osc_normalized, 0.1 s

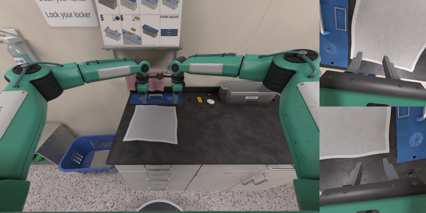R 675 -94 133, 1 1 -100, 100 -1 1, 50. L 672 94 132, 1 0 -100, -100 1 -1, 50. Base. Head 0 41. Camera 142 3 538, 75 0 -66, 0 -100 0

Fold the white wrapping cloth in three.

[-0.003, -0.002, 0.002, 0.000, 0.000, 0.000, 0.09, -0.003, -0.002, 0.002, 0.000, 0.000, 0.000, 0.09, 0.001, 0.045, 0.000, 0.000, 0.000]
